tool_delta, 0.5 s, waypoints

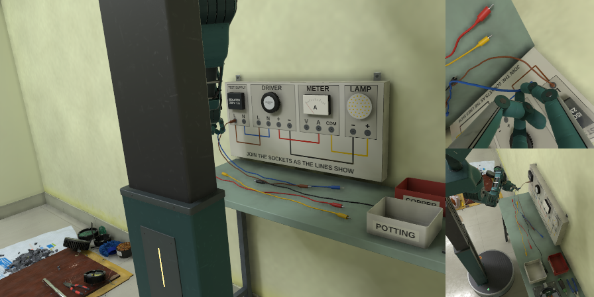R -47 333 1468, 49 66 56, 22 -72 66, 17, tips 0 29 106, 9 5 154, -9 5 154. Base. Camera 1357, -2 26 96, 100 9 0

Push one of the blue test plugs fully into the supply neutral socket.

R482559541517478511501t500500500i481489487m520489487 B500500500
